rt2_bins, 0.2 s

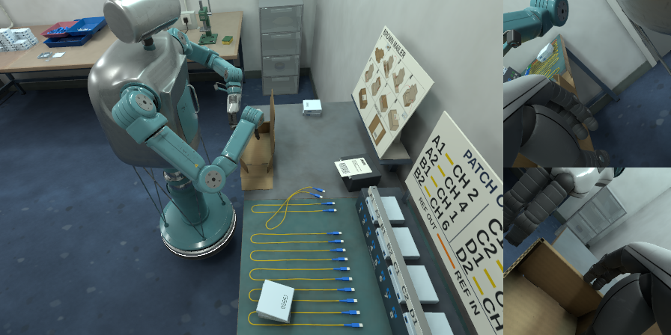R 413 57 869, 12 21 -97, 6 97 22, 80, tips 15 -1 124, 21 94 126, 4 95 125. L 297 106 857, 1 -14 -99, -6 99 -14, 26, tips 15 -26 124, 21 -67 125, 4 -67 125. Base. Camera 456 -878 1621, -7 68 -73, 100 2 -7

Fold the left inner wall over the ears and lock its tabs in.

0 128 128 128 128 128 128 46 128 128 128 128 128 128 128 128 128 132 128 128 128 128 128 187 128 128 128 128 128 128 128 128 128 128 128 128
